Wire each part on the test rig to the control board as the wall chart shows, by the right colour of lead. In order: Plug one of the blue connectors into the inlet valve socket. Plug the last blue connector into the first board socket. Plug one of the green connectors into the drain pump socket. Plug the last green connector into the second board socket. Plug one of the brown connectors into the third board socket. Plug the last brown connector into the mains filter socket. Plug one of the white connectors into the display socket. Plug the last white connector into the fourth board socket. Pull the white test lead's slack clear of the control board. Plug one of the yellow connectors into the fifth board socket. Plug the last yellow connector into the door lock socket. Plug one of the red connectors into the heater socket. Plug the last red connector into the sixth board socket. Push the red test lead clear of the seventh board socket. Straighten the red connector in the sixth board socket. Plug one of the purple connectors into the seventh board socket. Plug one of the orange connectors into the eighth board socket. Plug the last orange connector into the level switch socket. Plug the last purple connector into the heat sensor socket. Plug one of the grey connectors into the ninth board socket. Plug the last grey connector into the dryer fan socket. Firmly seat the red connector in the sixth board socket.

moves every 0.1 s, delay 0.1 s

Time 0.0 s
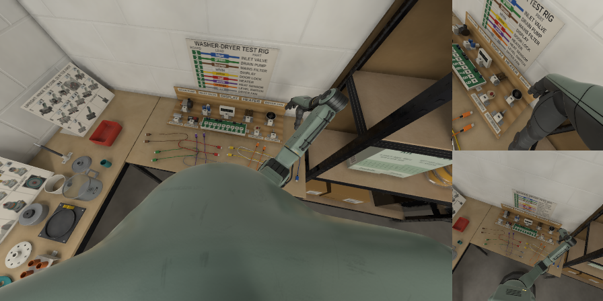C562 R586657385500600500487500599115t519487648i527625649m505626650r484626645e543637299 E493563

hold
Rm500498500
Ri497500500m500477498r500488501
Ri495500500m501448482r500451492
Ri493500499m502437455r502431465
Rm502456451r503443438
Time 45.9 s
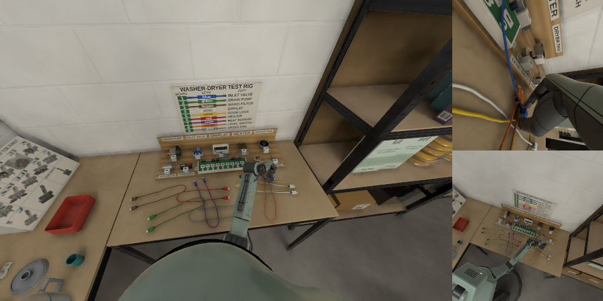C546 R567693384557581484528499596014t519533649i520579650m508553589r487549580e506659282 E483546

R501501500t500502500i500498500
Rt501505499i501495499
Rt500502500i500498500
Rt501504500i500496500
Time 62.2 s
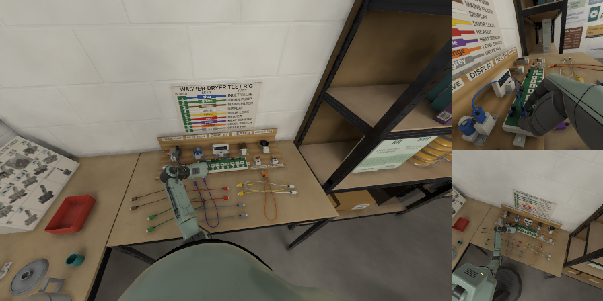C546 R461684399499573568600498504011t519534648i521576651m508552589r487548579e473657282 E483546

Rt498499500
R499499498t499500500
R499490492
R497481485500499500500t500501500
R494475475500494499500t501503500
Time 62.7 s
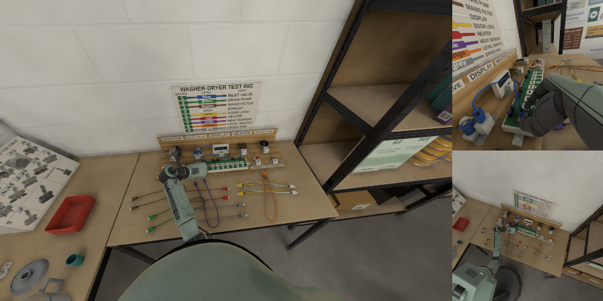C546 R461680396498573568600498505011t518534648i521576651m508552589r487548579e474658279 E483546

R491472468499489498500
R488474464498483498500
R485478462498477497500
R482481460498473496500t501496500i500503499
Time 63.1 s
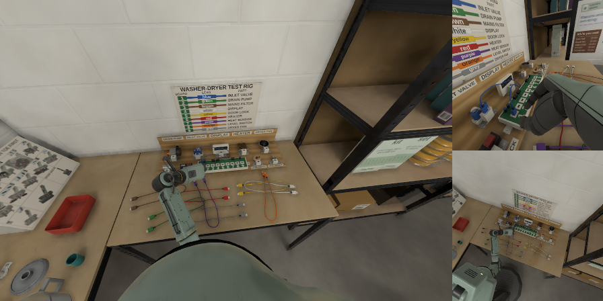C546 R455669380484575564595495530008t519537648i521576651m508552589r487548579e480664266 E483546

R479483458498470496500t500496500i499504499
R477485456498467497500
R476487456497465497500i500502500
R475489457497465496500
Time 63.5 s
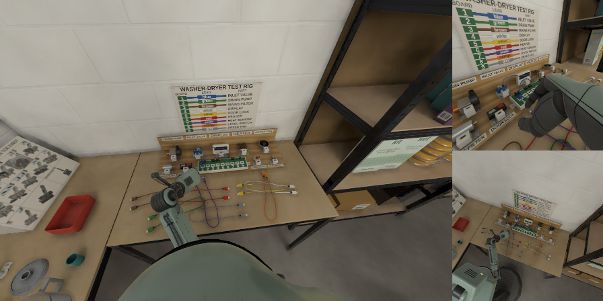C546 R444662360462579548570491571014t519533648i520579650m508552589r487548579e491667250 E483546

R474491458497465496500
R473493459497465496500
R474494460497465497500
R474497461496464497500
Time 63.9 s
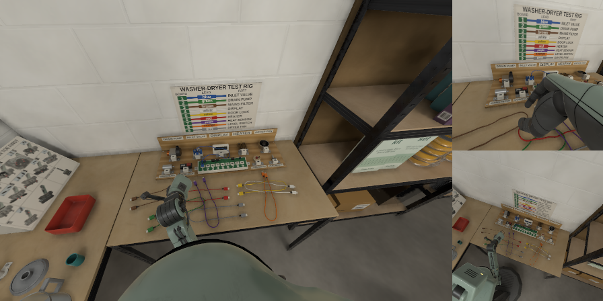C546 R432659341450584521525491596014t519533648i521580650m508552589r487548579e496667242 E483546

R474499463496464496500
R474502465497465496500
R474505466496465497500
R478510471496469497500
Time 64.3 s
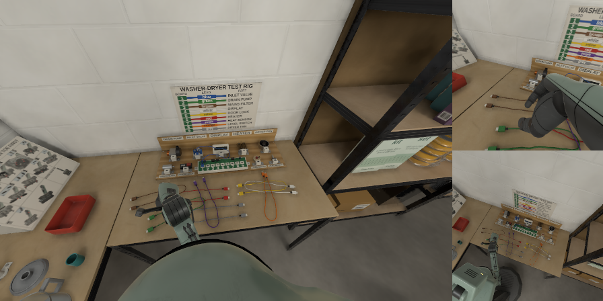C546 R421661323453588490473496596014t519533648i521580650m508552589r487548579e495667244 E483546

R483514478497475498500
R489515486498483499500
R495514493499492500500
R498510497
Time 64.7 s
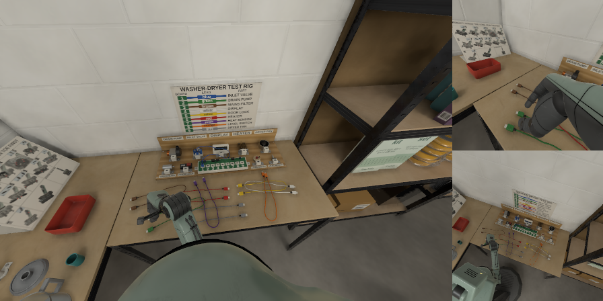C546 R416667316460588477449499586014t519533648i521580650m508552589r487548579e495667244 E483546

hold
R500501500499500500500
hold
hold
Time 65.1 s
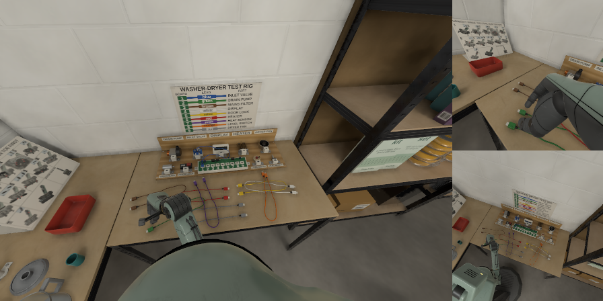C546 R416668316460588476449500586014t519533648i521580650m508552589r487548579e495667244 E483546

R500502500
R500508500e500508500
R500517500e500517500
R500523500e501521499
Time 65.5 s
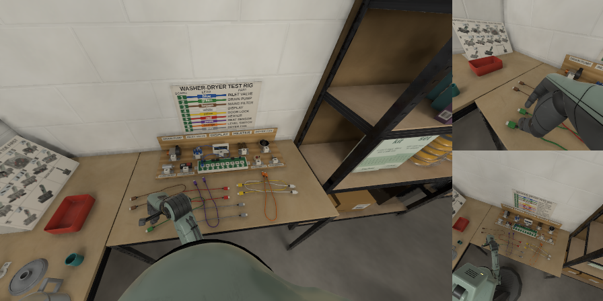C546 R416668316460588476449500586014t519533648i521580650m508552589r487548579e495667244 E483546

R500524500e502520497
R500522500e501520498
R500520500e500520499
R500518500e500520501
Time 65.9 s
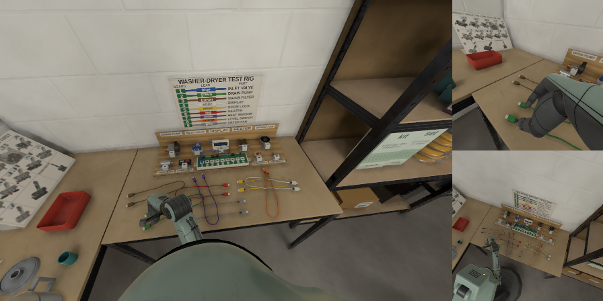C546 R416670316459588476449500586014t519533648i521580650m508552589r487548579e495667243 E483546

R500514500e498520503
Re498512503
hold
hold
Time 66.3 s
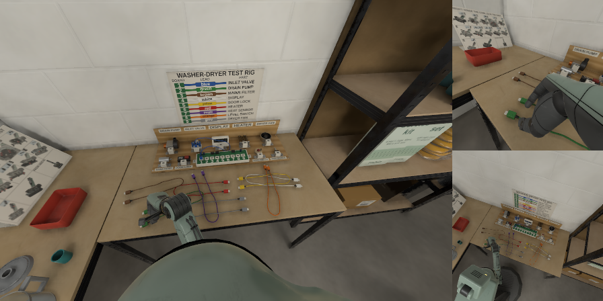C546 R416668316459588476449500586014t519533648i521580650m508552589r487548579e495667244 E483546

hold
hold
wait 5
R492504495
R484509490
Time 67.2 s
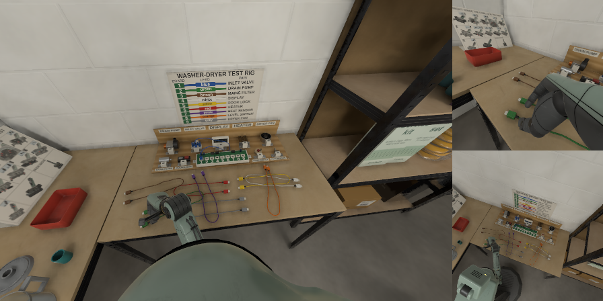C546 R416668315459588476449500586014t519533648i521580650m508552589r487548579e495667244 E483546

R483514489
R486516492
R492513495
R496509497
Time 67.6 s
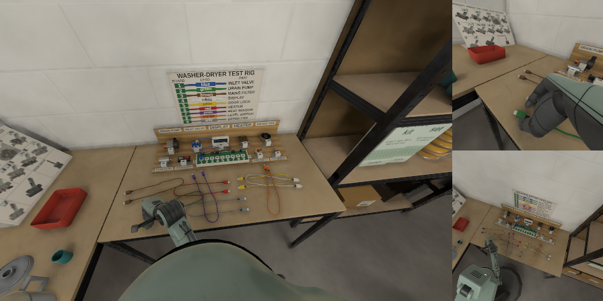C546 R409674311460588476449500586014t519533648i521580650m508552589r487548579e497667241 E483546

R499505499
R500503500
hold
hold
Ri500501500
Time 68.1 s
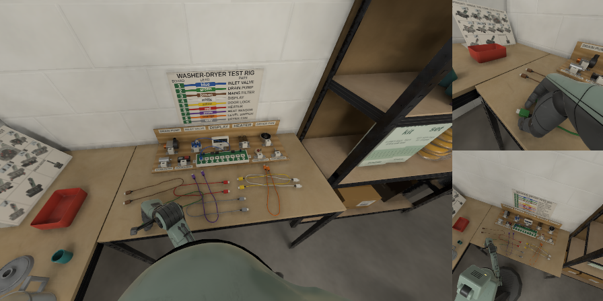C546 R408675311460588476449500586014t520533648i521580650m508552589r487548579e497667241 E483546

Rt500503500i500497500m500500499r500500499
Rt500507499i500493499m500500496r500500496
Rt500509498i501491498
Rt500510498i501493498m500500496r500500496
Ri501495499m500500496r500500497
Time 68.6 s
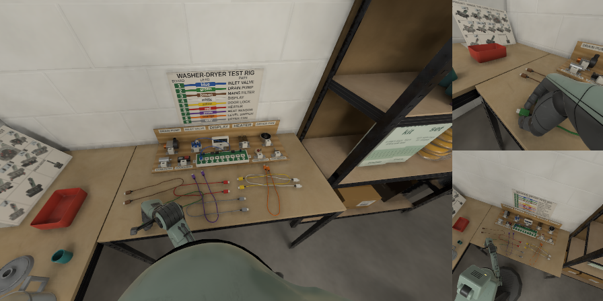C546 R408676311460588475449500586004t521539647i521572648m508552586r487549576e497667241 E483546

Rm500500496r500500497
Rt499505499m500500496r500501497
Rt499506499i500495499m500500496r500501497
Rm500500496r500501497
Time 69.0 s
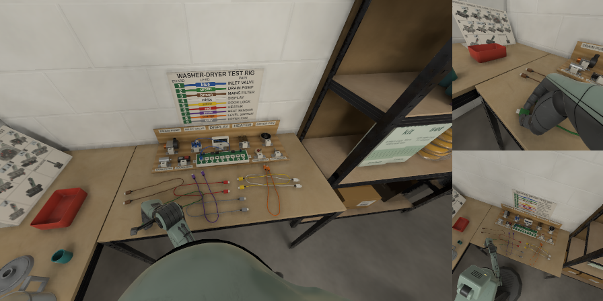C546 R408676311459588476449500586003t521540647i522572649m509552580r487549572e497667241 E483546

Ri501494499r500501497
Rt499507498m500501498
Rr500501498
Ri501493498m500501499r500501499
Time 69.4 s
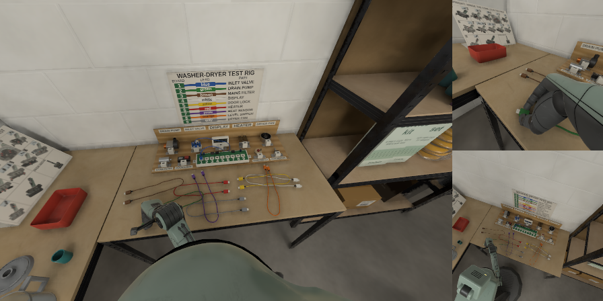C546 R408676311459588476449500586003t521541648i522571649m509553577r487551568e497667241 E483546

R502498503500503500500
R503491507500508500500
R506488513500516500500t500506499i500495499
R509490521500526500500t500505499i500496499
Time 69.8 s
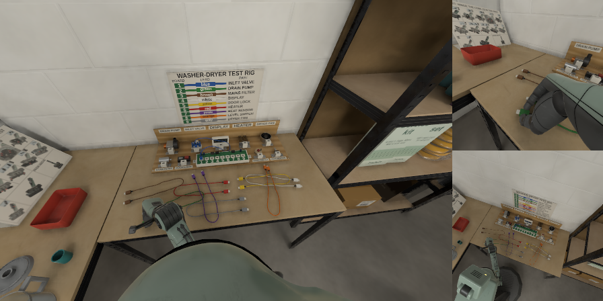C546 R410673314457588481460500592003t520541648i521572649m509554576r487551567e497667241 E483546

R511494527501532500500t501506499i501495498
R512497529501535499500i501493498
R512499529500536499500t501507498i501493498
R511500529500536500500t501508498i501493498
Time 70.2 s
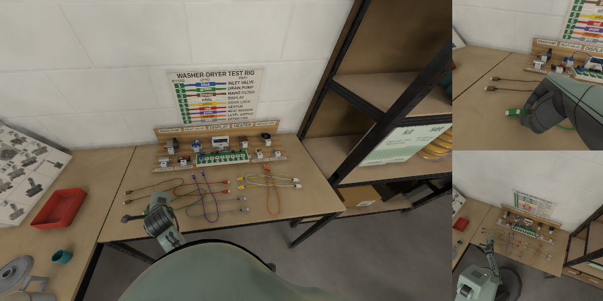C546 R415671328453588504511501599003t520541648i521571649m509554576r487551567e495667243 E483546

R510502529501535500500i501492498
R510504528501534499500
R508508523500527499500
R505512514500517499500t501509498
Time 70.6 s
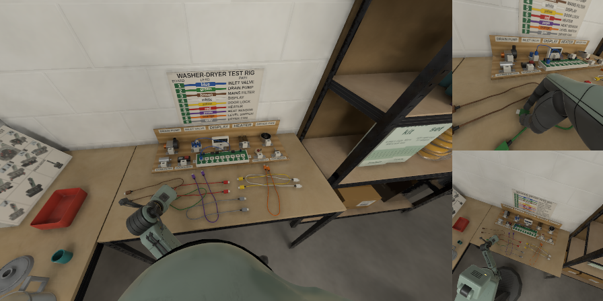C546 R419673340460588526555501583003t520541648i521571650m509554576r487551567e487667250 E483546

R502511507500509499500
Rt502508498i501493498
Rt502506498i501494498
Rt501507498i501493498
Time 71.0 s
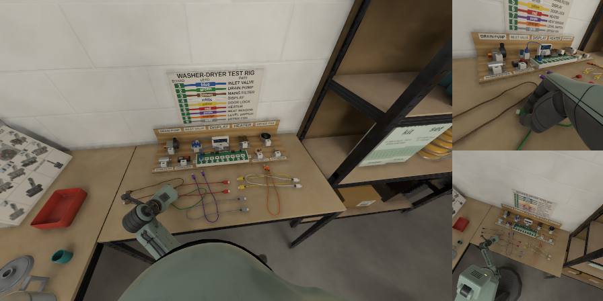C546 R420675342463588529562500579002t521541648i521572650m509554576r487551567e485666252 E483546

Rt501506498i501494498
Rt500503499i500497499
Rt500500501i500500501
Rt500499500i500501500
hold
Rt500499499i500500499
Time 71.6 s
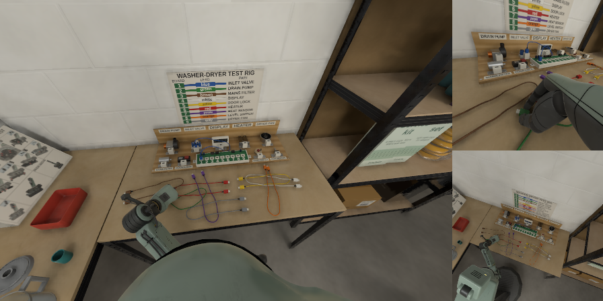C546 R420675342463588529562500579004t521540648i521573650m509554576r487551567e485666252 E483546

Rt500498500i500501500
Rt500495500i499504500
Rt500495501
Rt499495501i499504500
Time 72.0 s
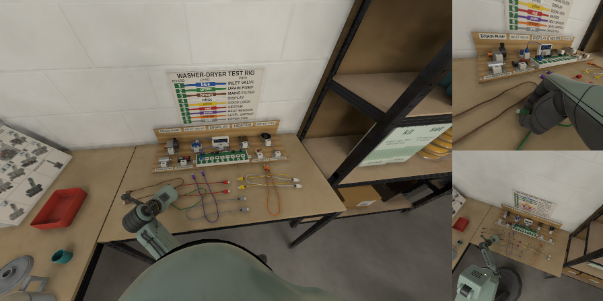C546 R420676342463588529562500579008t521538648i521575650m509554576r487551567e485666251 E483546

hold
R500494500501499499500t499497500
R500482500502497498500t499497500i500499500
R500475499506490496500m500499504r500499504
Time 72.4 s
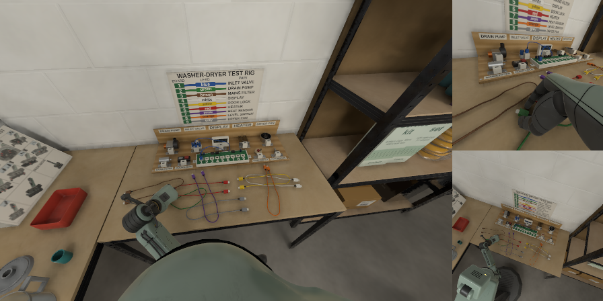C546 R420674342463588529561499579013t520534648i520578650m509554576r487551567e485666252 E483546

R500477499512480491500t499500500i500499500m500500507r500499506
R501482498516474487500m500499506r500499506
R501485498518471486500i500501500r500499506
R500488498518471487500t500499500i500502500m499498505r500499506
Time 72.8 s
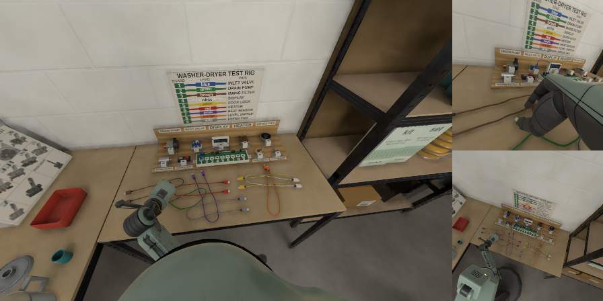C546 R420664342467588535531476592012t520534648i521577650m509553582r487550574e493667246 E483546

R501491499517472488500r500499505
R501493499516474489500m500499504
R501494498514478491500m500501502
R501495498512480492500m500501502
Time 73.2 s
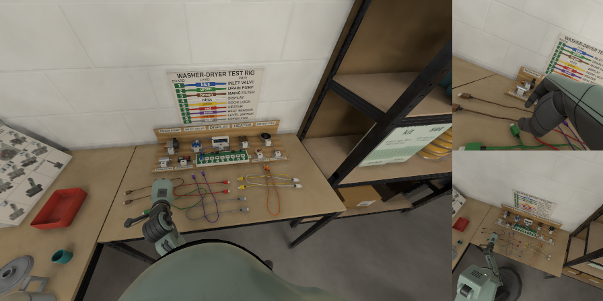C546 R421660341468585542487452587013t520533648i521580650m508551587r487549580e501667237 E483546

R501497499511481492500
R501498499511482492500m500501501
R501498499511483493500m500501501
R501498500510484493500
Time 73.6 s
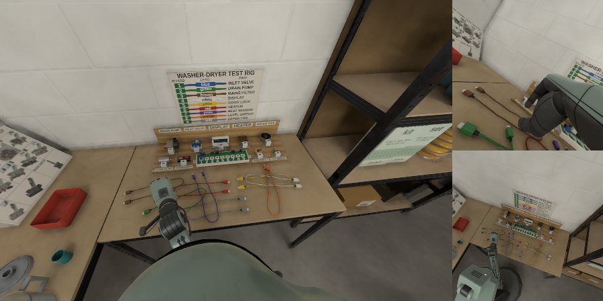C546 R421658341466581547458442570014t520533648i521580650m508552589r487549580e503666232 E483546

R501498500510484493500
R500498500510483492500
R501498499510483492500
R501498499509483492500
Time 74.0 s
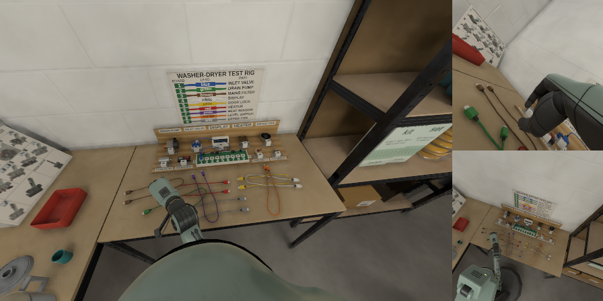C546 R421657341463578551436439547014t520533648i521580650m508552589r487549580e501666232 E483546

R501499499510482492500
R501499500512480491500
R501500500512479490500
R501501500514476488500
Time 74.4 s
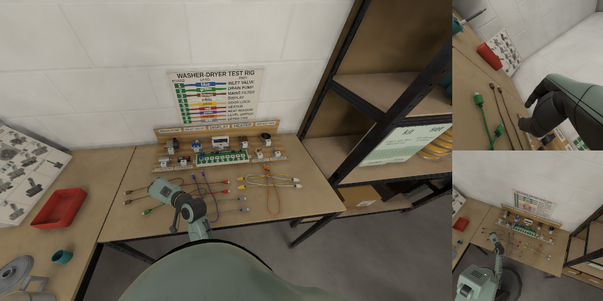C546 R421657341459574553419443516014t520533648i521580650m508552589r487549580e497667238 E483546

R501501500516472487500
R501502500517470486500
R502504500517470485500
R502507500517470485500
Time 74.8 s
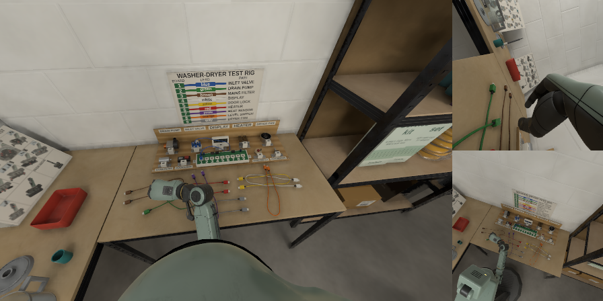C546 R422657340450569553413463467014t520533648i521580650m508552589r487549580e493667253 E483546

R501509500516471485500
R501511501514474486500
R501514501512478488500
R500515500507487492500
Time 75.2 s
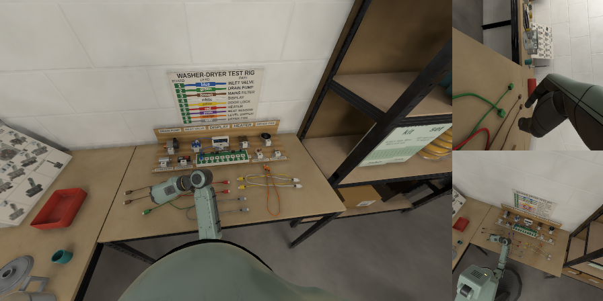C546 R422661340443567548431492429014t520533648i521580650m508552589r487549580e490664266 E483546

R500514499
R500508499
R500503500
hold
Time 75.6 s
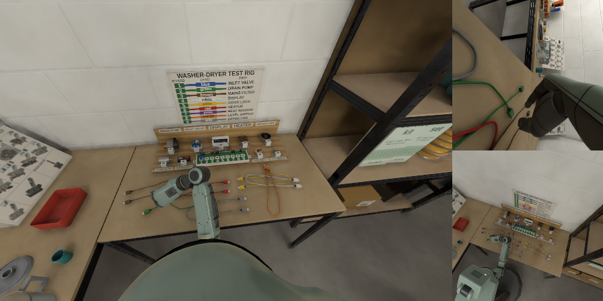C546 R422666340443568546436498423014t520533648i521580650m508552589r487549580e490664266 E483546

hold
hold
R499508501500499500500
R499517502
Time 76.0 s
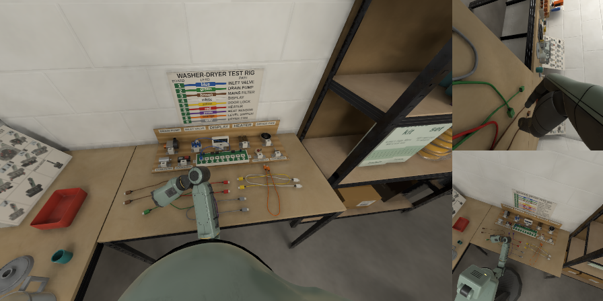C546 R422667341443568546436498423014t520533648i521580650m508552589r487549580e490664266 E483546

R498520502
R498518502
R499514501
R499510501
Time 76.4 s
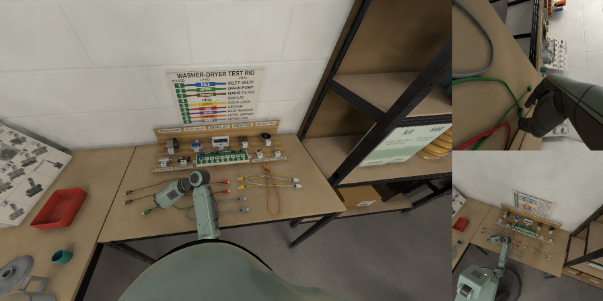C546 R421675341443568545436498423014t520533648i521580650m508552589r487549580e490665264 E483546

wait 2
Rt501501500
Rt501503500i500497500
Rt502512497i502488497m500500497r500500497
Rt503522494i503479494m500499496r500500496
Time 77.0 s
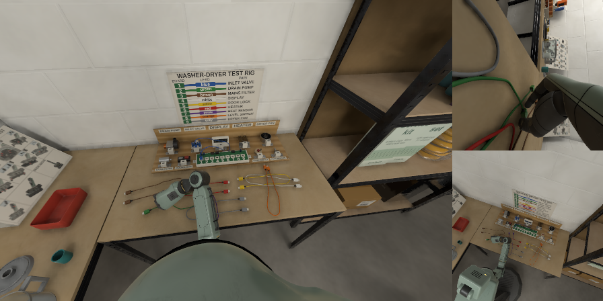C546 R421676341443568546436498423009t519537648i521576649m508552589r487549579e490665264 E483546

Rt503523493i504478493m500500496
Rt502518494m500500496r500500497
Rt502518494i503481493m500500496r500500497
R501502501t502519494i503480493m500500496r500500497
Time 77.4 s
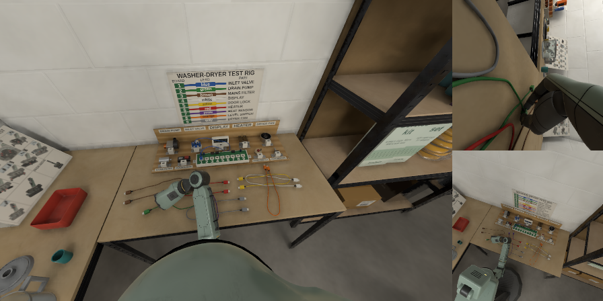C546 R421676341443568546436498423000t520542647i522572649m508552583r487549574e490665264 E483546

Rm500500496r500501497
Ri504479492m500500496r500501497
hold
R500499500501500500500m500501497r500501497
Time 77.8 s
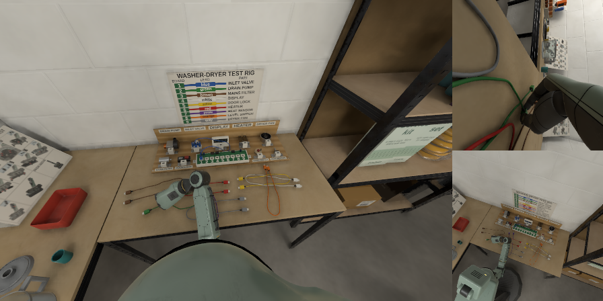C546 R421676342442568546436498423000t519543647i522572649m508552578r487550571e490665264 E483546

R502487500505501501500
R505471501509502502500t502516494i502482493m500501498r500501498
R507456502510503503500t502509497i501489496m500501499r499501498
R508446502509506504500t502507498i500491497
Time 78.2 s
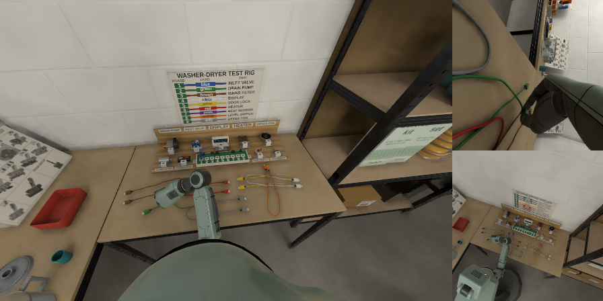C546 R423664342442561554434504425002t519542647i522571649m508554576r486551568e491665263 E483546

R509444504502511505500t502510497i501489497
R510448505493515507500t502514496i502487496
R509454506486516508500t502516495i502484495
R508459506482516508500t502518494i503482493
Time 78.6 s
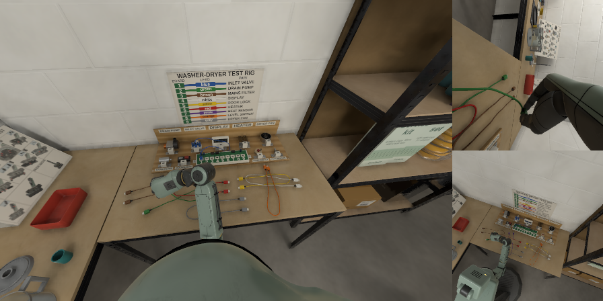C546 R427641344449560561420493440002t520542647i521571649m508554576r486551567e490664269 E483546

R508463506480516509500t503520493i504479492
R508466506479516510500
R508469506478516510500t503522492i503478491
R507470506477515510500
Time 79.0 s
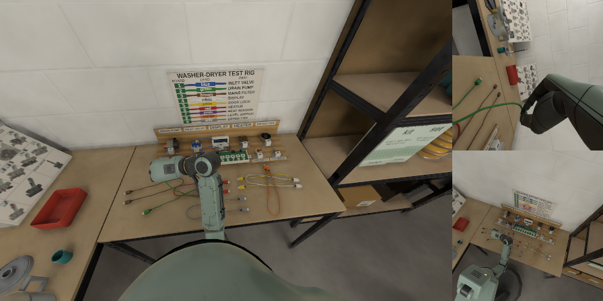C546 R431626346453572551412466468002t519542648i521571649m508554576r486551567e491661279 E483546

R507472506476514510500
R507473506475513510500
R506474505474513511500
R506475505474513511500
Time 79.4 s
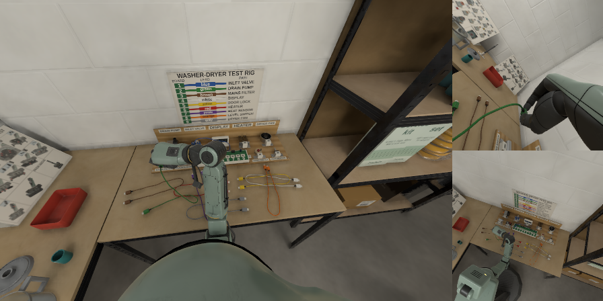C546 R434615348450581531415447503002t519542648i521571649m508554576r486551567e492656289 E483546

R506475506473513511500
R506475506473512512500
R506476505472512512500
R506476505472512512500
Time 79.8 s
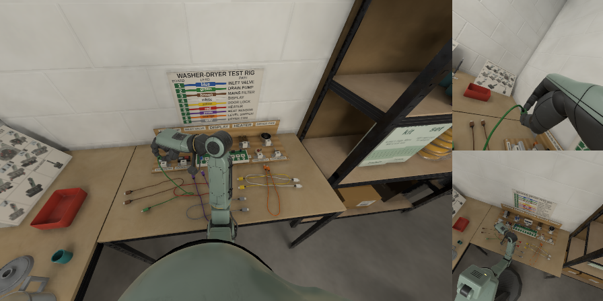C546 R436603349440580507429443542002t519542648i521571649m508554576r486551567e495652297 E483546

R505477504472511512500
R505477504471511512500
R505476504471510512500
R505477504472510513500
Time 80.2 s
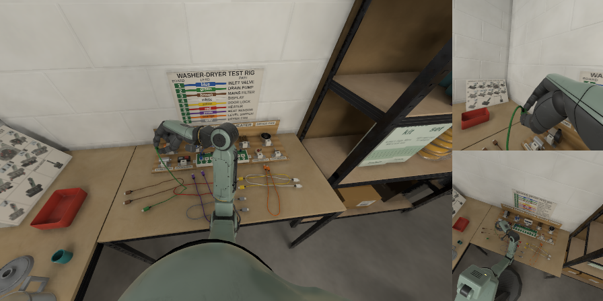C546 R438592350426565485448458575002t519542648i521571649m508554576r486551567e497648303 E483546

R505476503472510513500
R504475502472509513500
R503475502473508512500
R503474502474508512500
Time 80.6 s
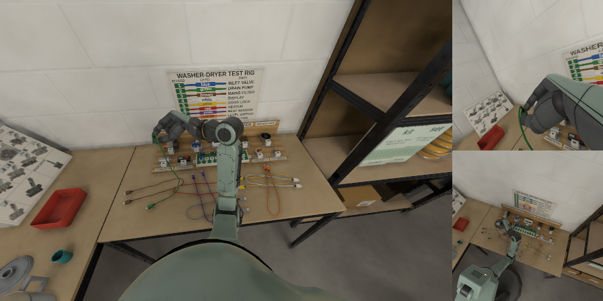C546 R439581351413541474466486593001t519542648i521571649m508554576r486551567e499645307 E483546

R503473501475507512500
R502470500475506512500
R502466500476506512500
R501462500478506512500
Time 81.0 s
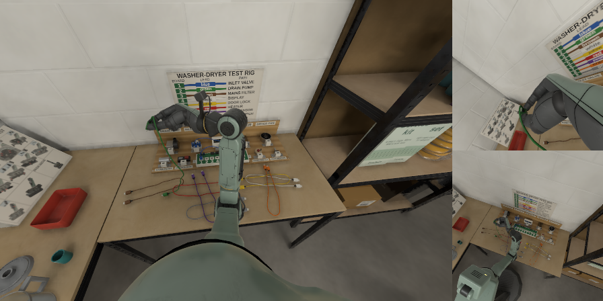C546 R440566351405514473475517595001t519542648i521571649m508554576r486551567e501640313 E483546

R500456499483504511500
R500451499488503509500
R500447500497502505500
R500446500505501502500
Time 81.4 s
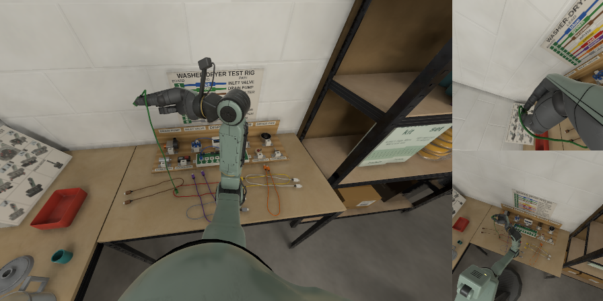C546 R440544351403497476477530592001t519542648i521571649m508554576r486551567e502626325 E483546

R502447500508501500500t503520493i503481493
R505450501508501500500t503521492i504480492
R510457501508502500500t502515496i502486496
R515465502507504500500t503516495i503484495
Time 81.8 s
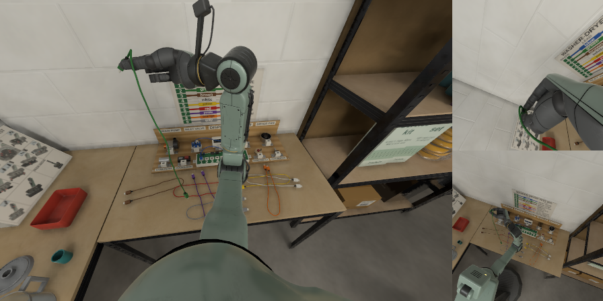C546 R442523352402500478478519596002t518542647i522571649m508554576r486551567e505607336 E483546

R518476502505505500500t503515496i502485495
R518485502504505500500t502510498i501490497
R512493501502504500500
hold
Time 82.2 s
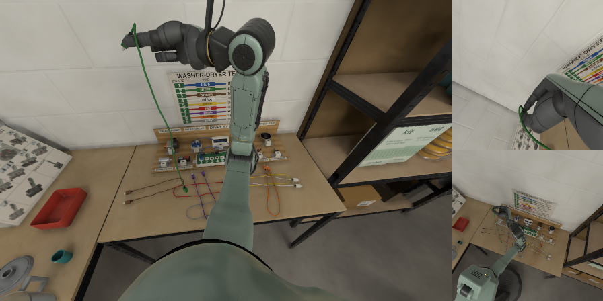C546 R449515353401502485485514598002t518542648i521571650m508554576r486551567e512600338 E483546

Ri502489497
hold
hold
hold
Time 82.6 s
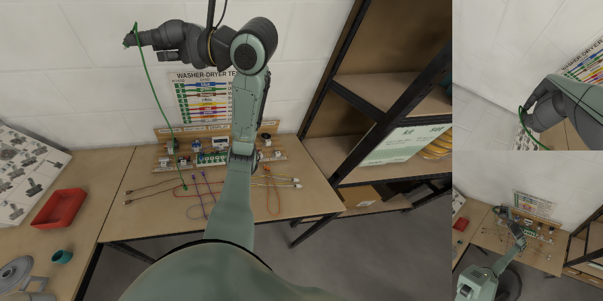C546 R449515353401502485485514598002t518542649i522571650m508554576r486551567e512600338 E483546

R501500500
hold
R507500502500502500500
R521502503501506500500
